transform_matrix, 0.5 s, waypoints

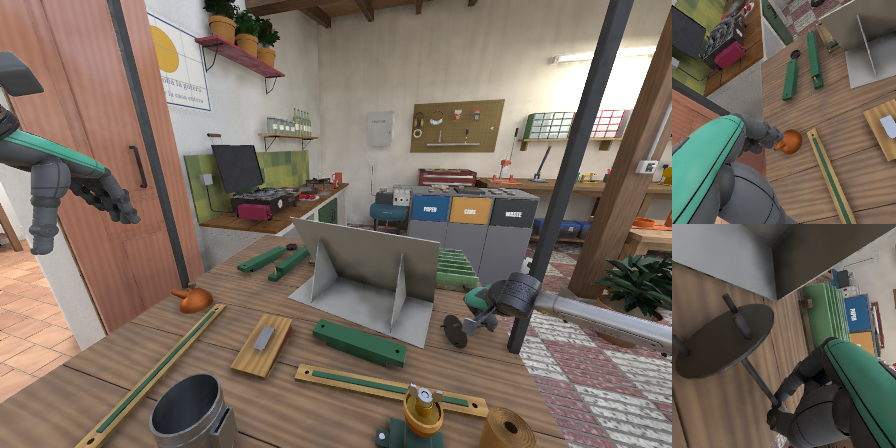R 670 -355 38, 15 -47 -87, 95 30 1, 1, tips 15 35 124, 16 58 126, 7 45 65, -10 43 58, -21 41 52. L 468 371 364, 0 0 -100, -100 0 0, 96, tips 15 12 123, 21 -106 124, 4 -106 125, -13 -107 122, -28 -104 102. Base. Head 3 9. Camera 176 5 473, 95 5 -32, 5 -100 -1
right matrix: -0.257 0.954 0.152 0.670 0.833 0.299 -0.465 -0.355 -0.489 0.007 -0.872 0.038; gripper: 0.001; thumb: 0.015 0.035 0.124; index: 0.016 0.058 0.126; middle: 0.007 0.045 0.065; ring: -0.010 0.043 0.058; little: -0.021 0.041 0.052
left matrix: 0.000 -1.000 -0.003 0.468 -1.000 0.000 -0.001 0.371 0.001 0.003 -1.000 0.364; gripper: 0.096; thumb: 0.015 0.012 0.123; index: 0.021 -0.106 0.124; middle: 0.004 -0.106 0.125; ring: -0.013 -0.107 0.122; little: -0.028 -0.104 0.102
base: 0.000 0.000 0.000
head: 0.052 0.150

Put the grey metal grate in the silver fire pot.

right matrix: -0.186 0.978 0.094 0.620 0.879 0.208 -0.429 -0.327 -0.439 0.003 -0.898 0.102; gripper: 0.000; thumb: 0.016 0.048 0.120; index: 0.018 0.044 0.121; middle: 0.007 0.045 0.064; ring: -0.011 0.043 0.057; little: -0.021 0.042 0.051
left matrix: 0.000 -1.000 -0.003 0.467 -1.000 0.000 -0.001 0.371 0.001 0.003 -1.000 0.364
